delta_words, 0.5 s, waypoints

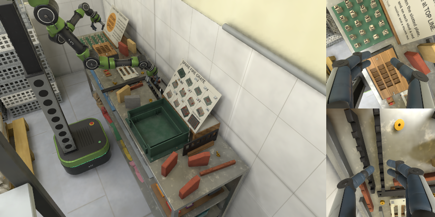R -73 1162 1429, 1 100 1, -90 1 -43, 28, tips 0 -23 146, 12 22 147, -12 22 147. L -582 1010 2028, 0 96 29, 100 0 -2, 44, tips 0 31 146, 12 -30 146, -12 -30 146. Base. Camera 1247, 1 71 70, 100 -1 0

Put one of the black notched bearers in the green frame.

R right 1 down 51 away 1 cw 1 open 1t500501500i500499500m500499500 L right 0 open 1t500500500i500500500m500500500 B500500500
